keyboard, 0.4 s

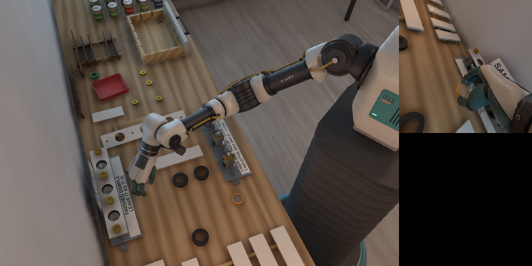R -175 1093 594, -1 100 -2, -50 -2 -86, 33, tips 16 23 124, 24 71 125, 6 71 125, -10 40 59, -21 40 54. Base. Camera 1158, 0 80 60, 100 0 0

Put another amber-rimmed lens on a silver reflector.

> d38 r41 w34 e8 x14 ring 0 1 -1 little -1 2 -3
